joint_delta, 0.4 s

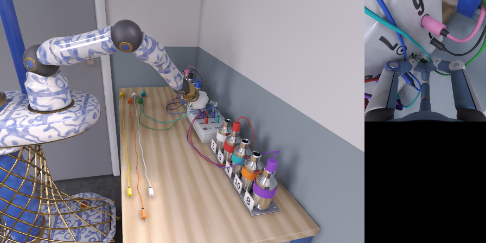R joints 29 67 40 90 -3 -12 -44, 749 64 81, 73 33 -60, 56 22 80, 0, tips 0 -7 131, 7 2 132, -5 3 132. Torso joints 557. Base. Camera 320 -914 559, 25 85 -47, 97 -25 6

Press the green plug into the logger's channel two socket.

R417424403480570581526518t500489501i508506500m489505500 B500500500
